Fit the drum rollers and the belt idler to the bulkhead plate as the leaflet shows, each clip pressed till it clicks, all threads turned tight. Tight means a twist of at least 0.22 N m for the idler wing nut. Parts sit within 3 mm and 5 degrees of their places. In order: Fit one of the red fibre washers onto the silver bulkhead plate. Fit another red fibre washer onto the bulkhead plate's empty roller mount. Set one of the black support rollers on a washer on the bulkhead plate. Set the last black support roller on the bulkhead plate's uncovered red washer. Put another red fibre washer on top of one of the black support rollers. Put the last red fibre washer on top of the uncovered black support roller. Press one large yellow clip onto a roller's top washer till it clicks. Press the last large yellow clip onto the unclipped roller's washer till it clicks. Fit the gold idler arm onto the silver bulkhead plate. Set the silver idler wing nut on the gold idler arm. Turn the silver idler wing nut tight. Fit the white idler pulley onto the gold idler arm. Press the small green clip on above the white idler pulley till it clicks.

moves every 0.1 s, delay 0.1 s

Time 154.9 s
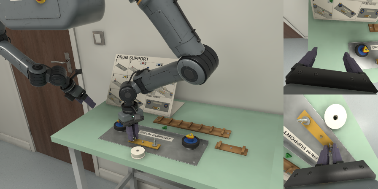C523 R478647479500600501415501448016e535554427 L423625528538583541574500432085e330539530

hold
R502502499499500499512
hold
hold
hold
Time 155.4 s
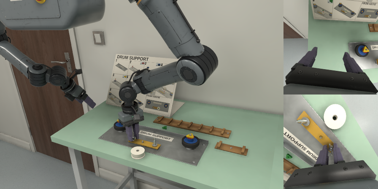C523 R479647478501600500414501449027e535554427 L423625528538583541574500432085e330539530

hold
hold
R500494500
R501484501
R506483503
R514492507
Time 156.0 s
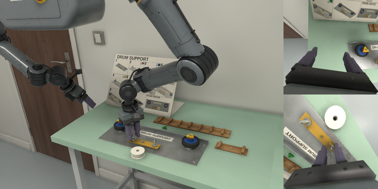C523 R479644479501600500414501449028e535554426 L423625528538583541574500432085e330539530

R514499508
R507500505
R501500501
hold
R500500500500500500472
